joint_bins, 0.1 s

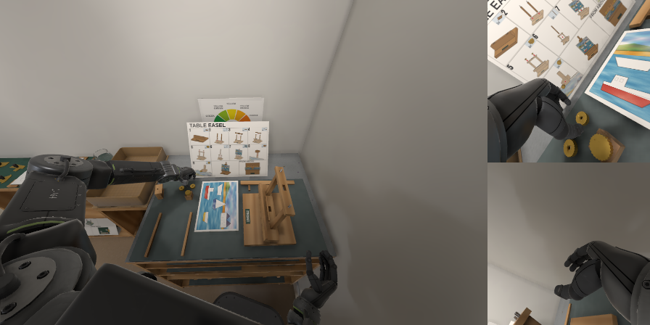R joints -34 21 -41 118 71 67 27, 311 -138 211, 93 29 21, 32 -94 -12, 36, tips 13 15 105, 18 64 105, 3 63 105, -11 64 102, -23 66 92. L joints 69 62 -114 76 54 -13 46, 528 421 62, -1 -1 -100, -100 5 1, 25, tips 13 -13 104, 13 -65 105, 5 -37 63, -8 -34 56, -18 -33 50. Torso joints 851. Base. Head 17 46. Camera 129 25 722, 66 20 -72, 29 -96 0

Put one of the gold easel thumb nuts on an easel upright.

128 128 128 128 128 128 128 113 128 128 128 128 128 128 128 128 128 128 128 128 128 128 128 128 128 128 128 128 128 128 79 128 128 128 128 128 128 128 128 128 128 128 128 128 128 128 128 128 128 128 128 128
